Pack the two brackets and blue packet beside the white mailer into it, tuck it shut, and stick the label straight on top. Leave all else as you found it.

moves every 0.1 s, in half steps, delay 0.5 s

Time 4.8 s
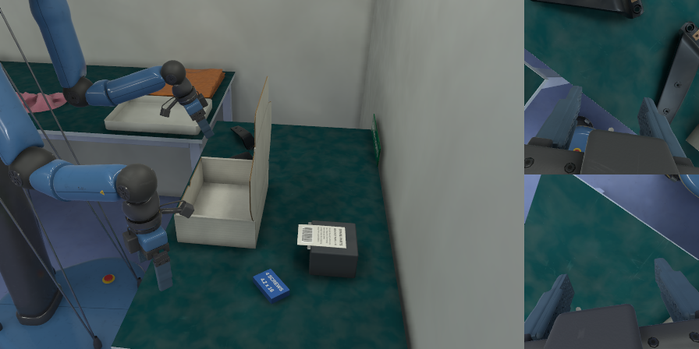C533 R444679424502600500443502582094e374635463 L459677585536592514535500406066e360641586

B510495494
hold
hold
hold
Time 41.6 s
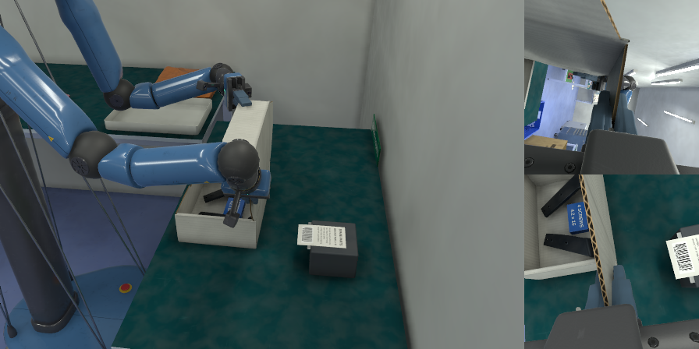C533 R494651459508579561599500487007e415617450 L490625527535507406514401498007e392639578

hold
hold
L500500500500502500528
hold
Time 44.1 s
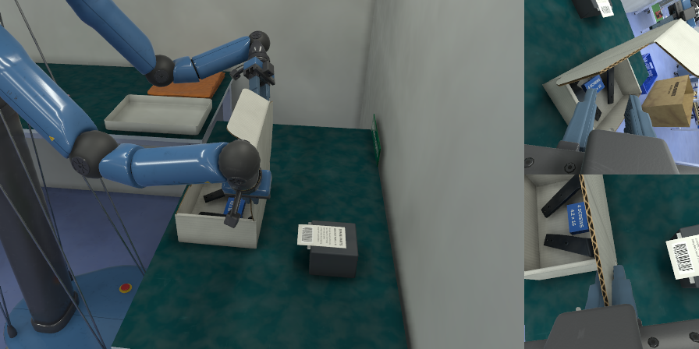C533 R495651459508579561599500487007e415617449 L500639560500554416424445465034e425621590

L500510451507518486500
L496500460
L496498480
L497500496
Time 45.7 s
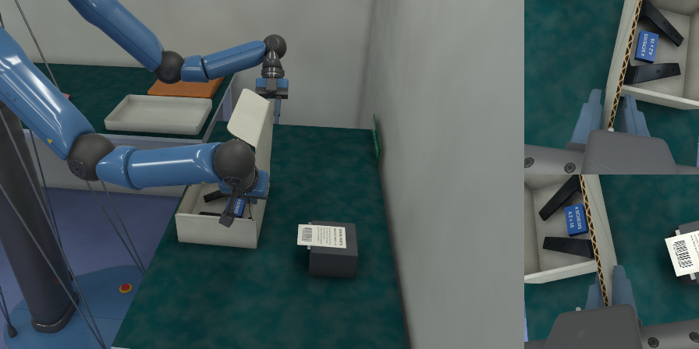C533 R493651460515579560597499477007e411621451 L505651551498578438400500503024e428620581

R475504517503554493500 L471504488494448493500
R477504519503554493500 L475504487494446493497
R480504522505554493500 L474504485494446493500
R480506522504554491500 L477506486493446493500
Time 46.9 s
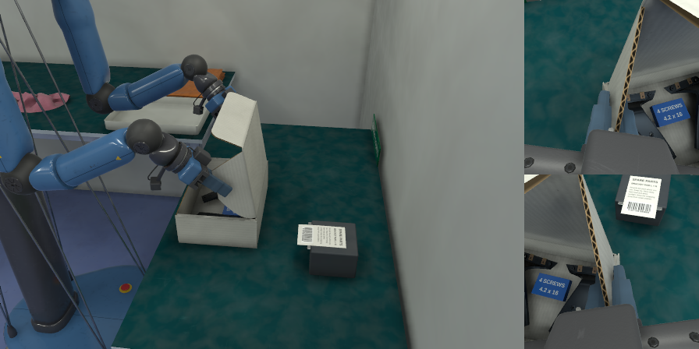C533 R479654471574567508515495401007e361641470 L489653544569567473459505409007e375641576

R482520504499506474500 L480522500493494475500
R478526502496502468500 L478526502494498471500
R478528500493502467500 L478528504496500468500
R482528500493502467500 L481530506495500466500
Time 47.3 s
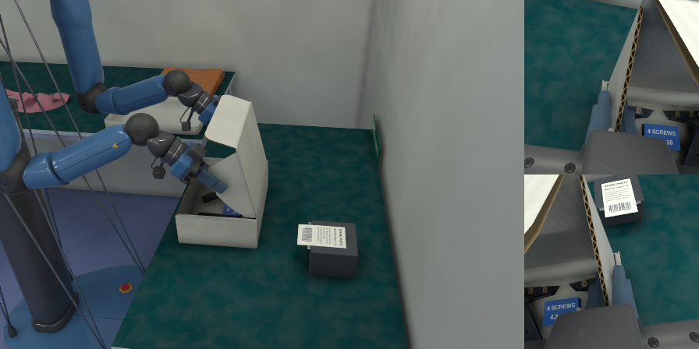C533 R478655475579560489486500401007e355641470 L486655540579560490488500401007e369641577

R484528501494500469500 L483530506494500469500
R488526500495500475500 L486528503495500475500
R492518502496500480500 L490522500496500482500
R496508503 L494512501496500493500
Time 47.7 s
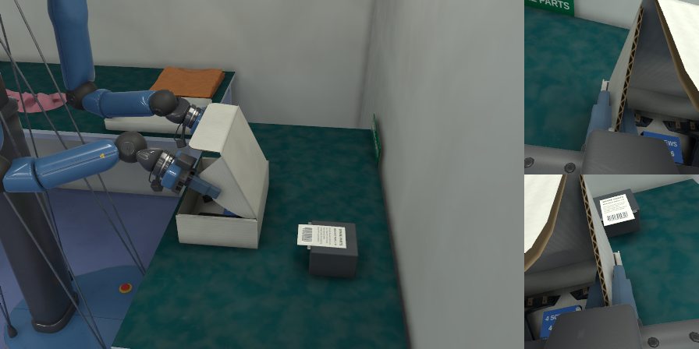C533 R473660476591540485483502401007e342640467 L482660540591540491490499400007e358640583

R500500502500502498500 L498506500498500498500
hold
R502498500
hold
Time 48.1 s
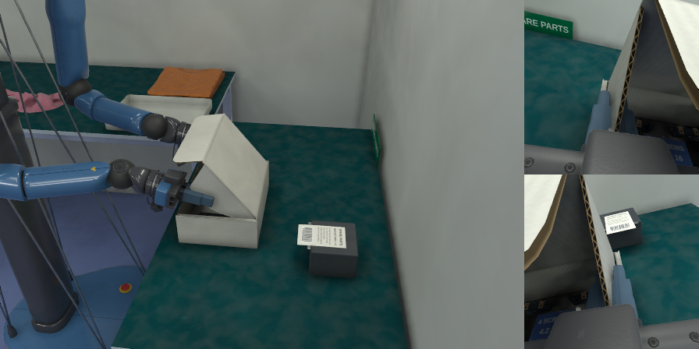C533 R470666476597520486485502401007e337639465 L479665541597520489489498401007e353639586

L500502502498500502513
hold
hold
hold
hold
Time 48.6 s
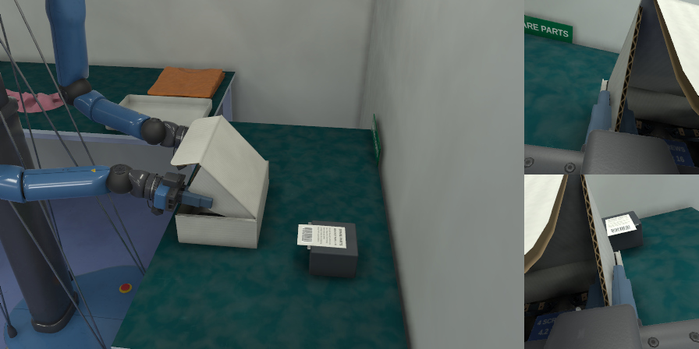C533 R470666476597519485485503401007e337639465 L478665541598518490490498401007e353639587

hold
L490498502
L466494505
L446488507
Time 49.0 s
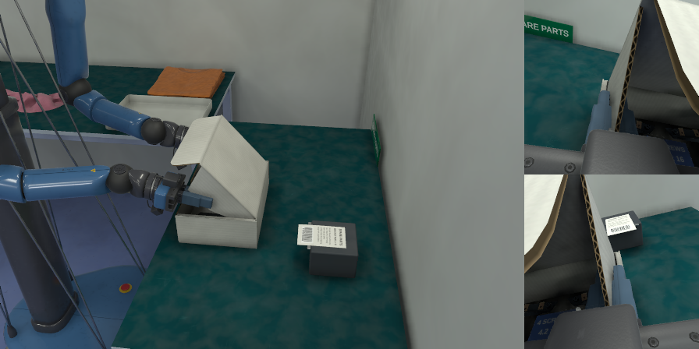C533 R470666476597519485485503401007e337639465 L478666541598519489490498401019e353639587

L438486508
L446496517499498506500
L469518539500492522500
L493536555501488535500
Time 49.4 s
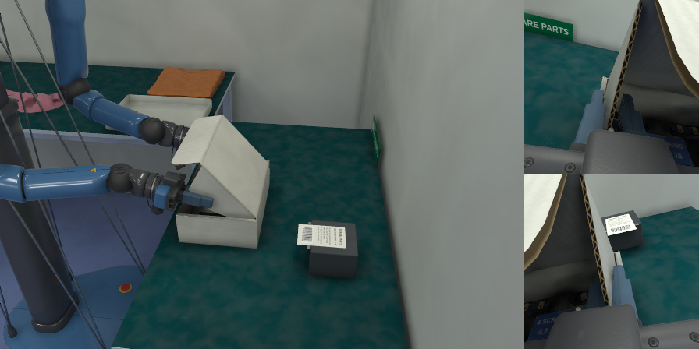C533 R470666476597519485485502401006e337639465 L475665541598519489490497401020e351639589

L509540553499490537500
L519536545499496537500
L530530537501502536500
L538522527503508534500
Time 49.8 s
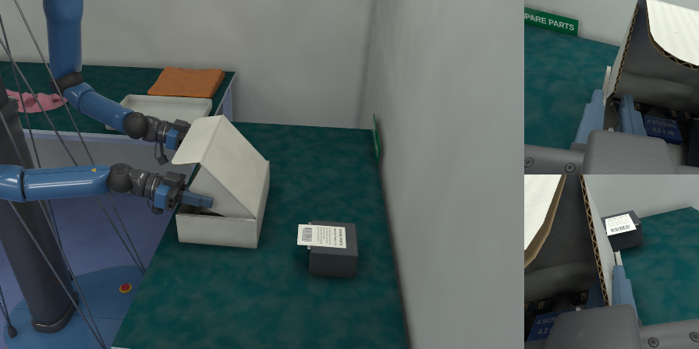C533 R470666476597519485484502401006e337639465 L464665546596527492493497400020e343635595

L554512516503520536500
L571500506503532536500
L582486492504538528500
L583474479504542522500
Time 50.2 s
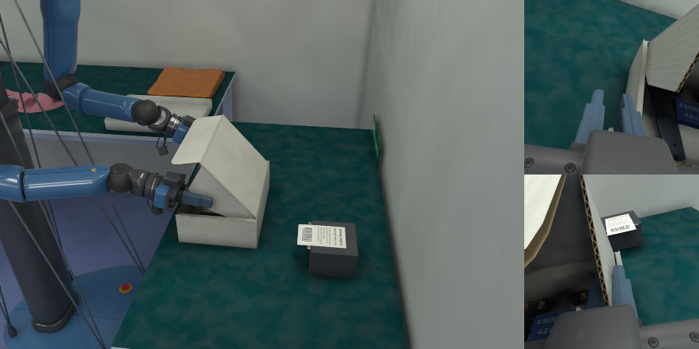C533 R470666476597519485484502401006e337639465 L468673557585553496498496400020e343637587

L576468470506544517500
L569468466507542515500
L559470459509542513500
L550472453510544510500
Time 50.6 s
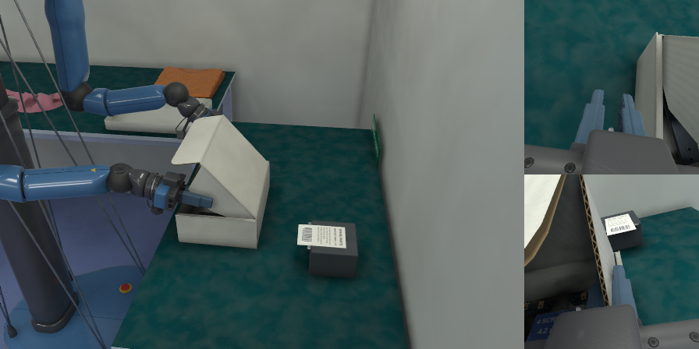C533 R470666476597519485484502401006e337639465 L483674558567572481478496403020e365641577

L537474443512548508500
L528476437514550507500
L516480427513554505500
L506482419513556503500
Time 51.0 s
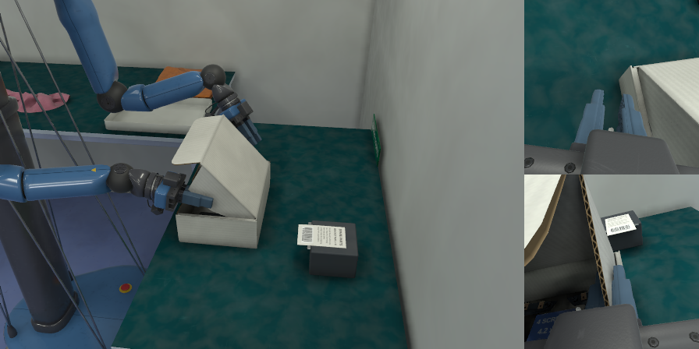C533 R470666476597519485484502401006e337639465 L499667551549580466448496415020e392639576

L492486412512558500500
L481488406512560498500
L471494408509558496500
L469498417505554495500
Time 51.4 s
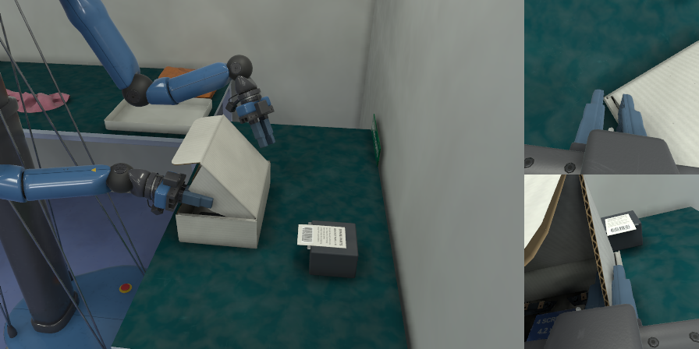C533 R470666476597519485484502401006e337639465 L505662537530586459419500441020e411631571

L468514445501536496500
L471526479500514498500
L481522498500504500500
hold
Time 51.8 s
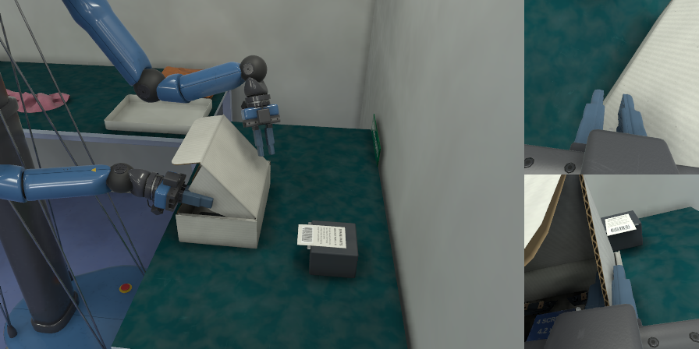C533 R470666476597519485484502401006e337639465 L501659516512590457402505483020e420625563

hold
L498506500
R502498500500500500514
hold
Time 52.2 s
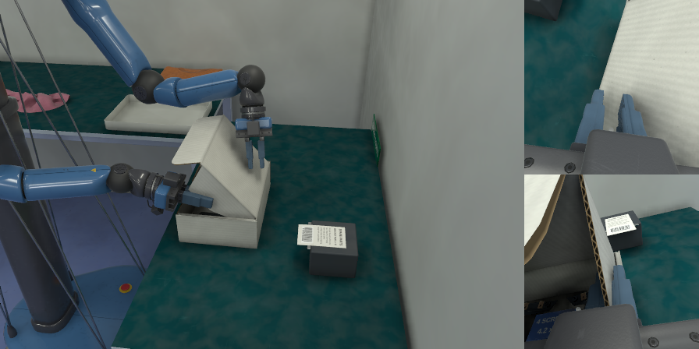C533 R470666476597519485484502401007e337639465 L496663509506590457400507501019e418626560

hold
R502500500
hold
hold
R496498501
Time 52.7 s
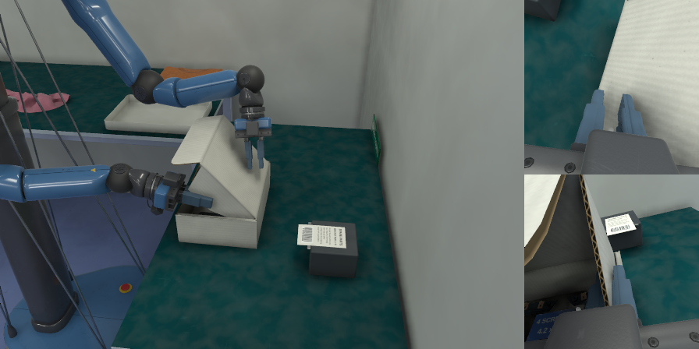C533 R470666476597519485484502401006e337639465 L496663509506590457400507501019e418626560

R476494503
R450490506
R439488510
R439488510500500502500
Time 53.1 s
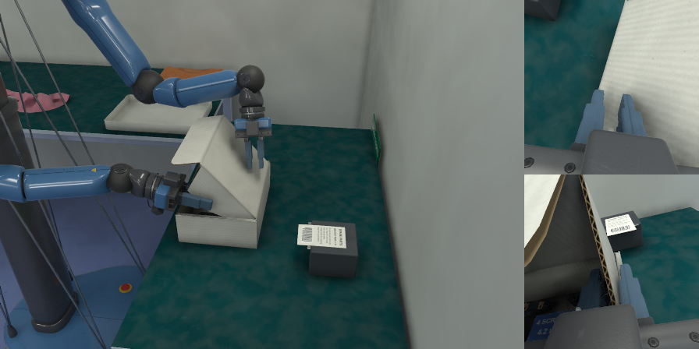C533 R470666476597519485484502401020e337639465 L496663509506590457400507501019e418626560

R446486523500498512500
R451488543501496524500
R456488556501494535500
R461488561502492542500
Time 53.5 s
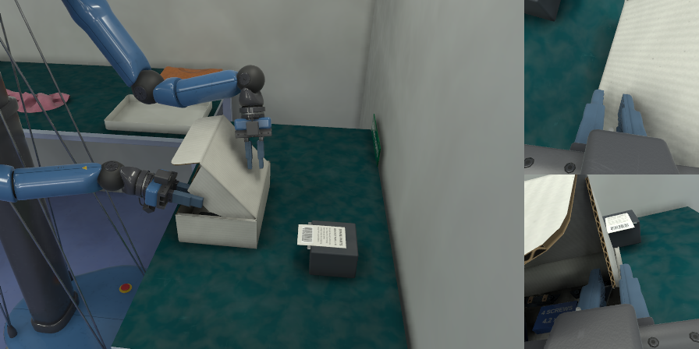C533 R461664478597519485484502401020e330637461 L496663509506590457400507501019e418626560

R466484562504488542500
R465480560506488538500
R466476554507488533500
R469470549508488531500
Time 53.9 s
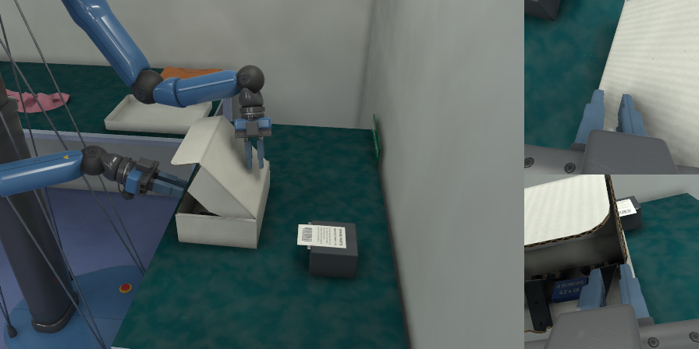C533 R449661486593535487486500401020e327635452 L496663509506590457400507501019e418626560

R472466544508490527500
R473464540509492523500
R480462535508490519500
R490460531507488515500
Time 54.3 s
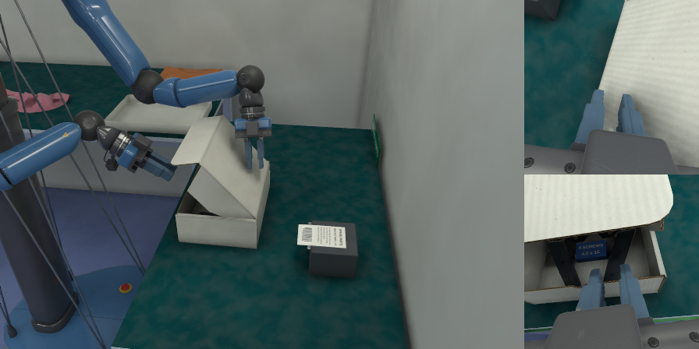C533 R441657499579561497495502400020e333636452 L496663509506590457400507501019e418626560

R504458528504486511500
R519458523500484510500
R536462517495480505500
R551464512492476502500
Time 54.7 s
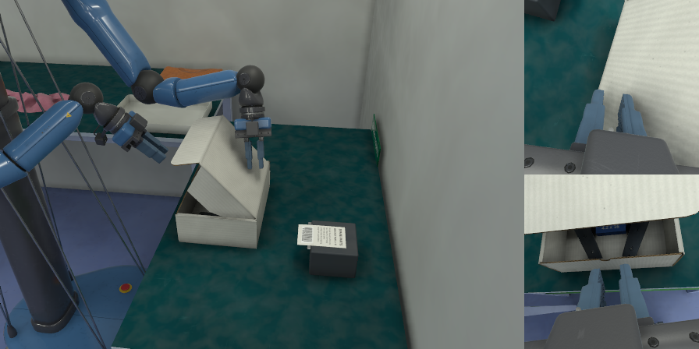C533 R435649508567574507502507400020e340639456 L496663509506590457400507501019e418626560

R564468505489474498500
R572472502489474494500
R549482500493484495500
hold
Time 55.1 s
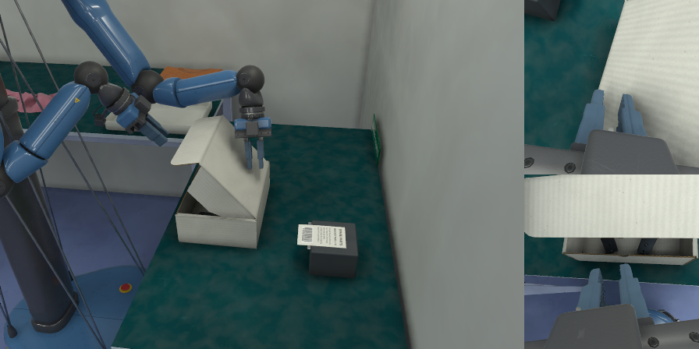C533 R439640513561578515514508401020e351641466 L496663509506590457400507501019e418626560

hold
hold
R500520500500500498500
R500540500 L500506500
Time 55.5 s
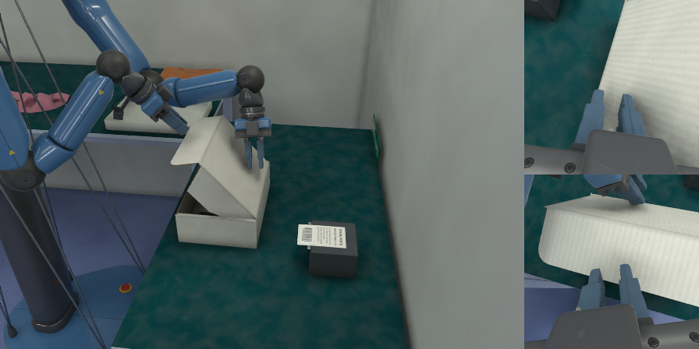C533 R452634514559578520531501405020e363641474 L496663509506590457400507501020e418626560

R500548498 L498508500
R500550498
R504546499 L496510501
R506538499
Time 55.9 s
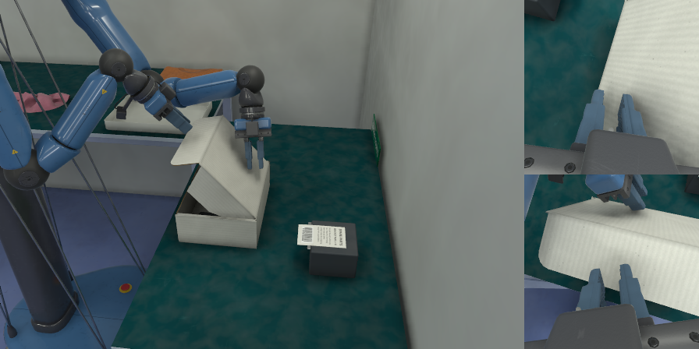C533 R452636514560578520531500405020e362641473 L496663509506590457400507501019e418626560

R508532498 L498508500
R510528498 L498508500
R510524498 L498508500
R510522498 L498508500
